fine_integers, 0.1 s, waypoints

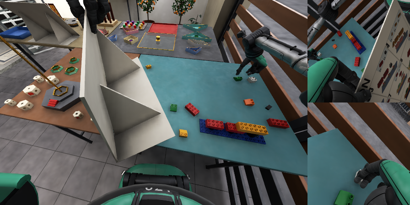R 667 -485 835, 0 0 -100, 14 -99 0, 48, tips 15 15 124, 24 79 126, 6 77 125, -10 40 66, -21 39 60. L 406 143 1150, 4 17 -98, 24 96 17, 0, tips 25 -41 124, 23 -54 127, 5 -43 120, -10 -43 56, -22 -42 51. Base. Head 3 44. Camera 162 4 1225, 57 4 -82, 5 -100 -1
66673,-48519,83516,31313,2172,44,4849,1528,1474,12433,2381,7910,12552,589,7736,12531,-977,4034,6588,-2112,3896,5961,40601,14295,115019,3808,30849,2682,0,2493,-4085,12403,2349,-5364,12665,546,-4268,11988,-1050,-4338,5570,-2197,-4154,5119,0,0,0,516,7678

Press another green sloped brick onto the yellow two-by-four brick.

66663,-48543,83538,31355,2371,37,4379,1525,1709,12434,2381,7510,12552,591,7544,12534,-980,4012,6520,-2088,3888,5966,40578,14272,115101,3809,30852,2686,0,799,-6703,11068,2060,-3962,12162,413,-3384,11315,-1027,-4289,5575,-2117,-4061,5202,80,-23,8,531,7533
